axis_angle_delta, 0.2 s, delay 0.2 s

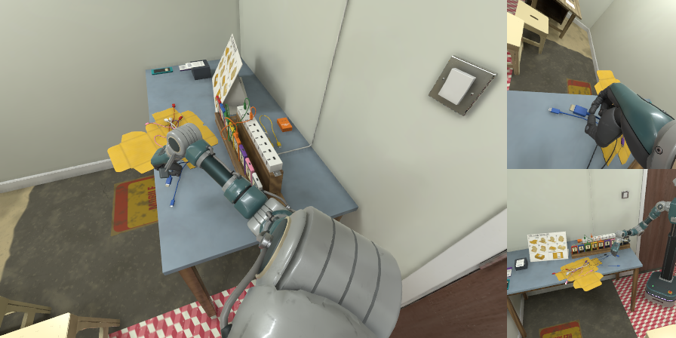R 567 -427 920, 3 -15 -99, 99 16 1, 0, tips 16 37 106, 19 51 108, 7 43 69, -10 41 61, -22 40 56. Base. Head -64 47. Camera 87 -77 1515, 29 -61 -73, -90 -43 0

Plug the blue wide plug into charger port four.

position: 0.2 -0.5 9.5; rotation: -0.95 -0.12 -0.28 28.5; thumb: 0.2 0.8 -0.3; index: 0.1 -0.7 -0.4; middle: 0.0 0.0 0.0; ring: 0.0 0.0 -0.1; little: 0.0 0.0 0.0
base: 0.0 0.0 0.0
